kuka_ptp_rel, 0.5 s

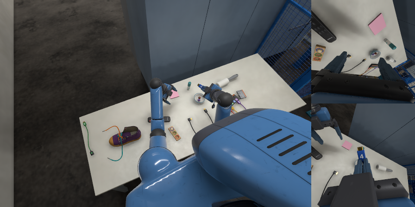R joints -7 17 144 0 -110 -43, 529 -163 333, 76 10 -64, 53 -67 53, 6. L joints -9 34 87 31 -110 -112, 606 20 179, 3 -48 -87, 70 -61 36, 94. Torso joints 712. Base. Camera -22 211 1250, 49 -6 -87, -18 -98 -4

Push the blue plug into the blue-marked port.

R: PTP_REL {A1 3.54, A2 -0.60, A3 -0.14, A4 3.45, A5 0.72, A6 -0.45}
R: GRIP(0.0)
L: PTP_REL {A1 -1.66, A2 0.74, A3 -1.17, A4 -1.23, A5 0.70, A6 0.85}
SET_base({forward 13.2, left -43.1, turn_left -4.36})
